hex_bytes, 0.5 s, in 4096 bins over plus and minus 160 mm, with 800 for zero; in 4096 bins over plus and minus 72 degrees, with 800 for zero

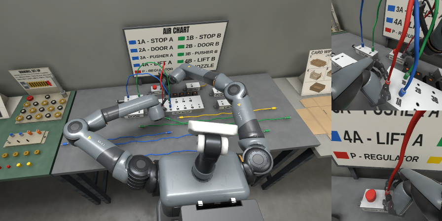R -55 804 877, -53 85 -1, 16 11 98, 0, tips 13 35 106, 25 57 110, 6 45 63, -14 42 57. L -41 805 693, 51 74 45, 76 -14 -64, 0, tips 15 -34 108, 25 -56 110, 6 -45 63, -14 -43 56. Base. Camera 854, -2 77 64, 100 3 0

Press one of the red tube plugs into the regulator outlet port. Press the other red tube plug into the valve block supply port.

84B7E77AB7F58117F7F437A66FA86981491E8A78008008008008008008318177C480280A806F1E7BD92988A8146F089F800800800800800800800800800
